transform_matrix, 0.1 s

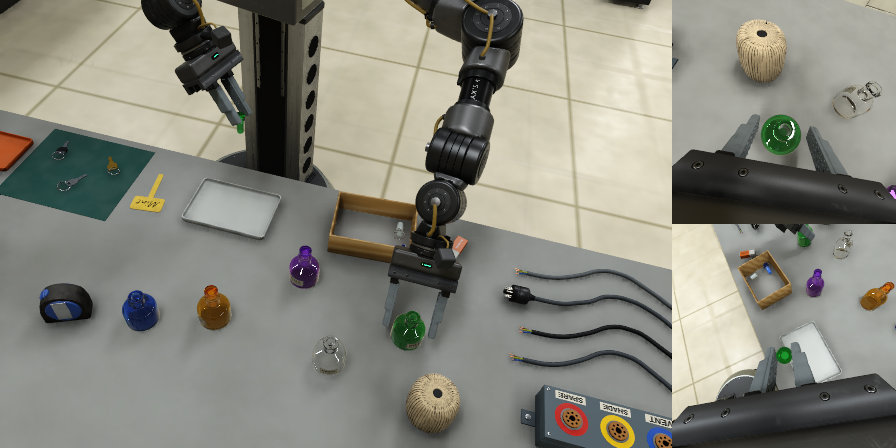R 471 249 1005, 2 58 -82, 100 -4 0, 21. L 623 668 844, 65 13 -75, 20 -98 0, 66. Camera 1121 701 1613, -62 -23 -75, -43 90 8
right matrix: 0.027 0.999 0.024 0.471 0.817 -0.036 0.575 0.249 0.576 0.004 -0.818 1.005; gripper: 0.021
left matrix: 0.732 0.196 0.652 0.623 0.148 -0.981 0.130 0.668 0.665 0.002 -0.747 0.844; gripper: 0.066

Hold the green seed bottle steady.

right matrix: 0.027 0.999 0.024 0.471 0.817 -0.036 0.575 0.249 0.576 0.004 -0.818 1.006; gripper: 0.000
left matrix: 0.730 0.197 0.655 0.624 0.148 -0.980 0.131 0.668 0.668 0.001 -0.745 0.832
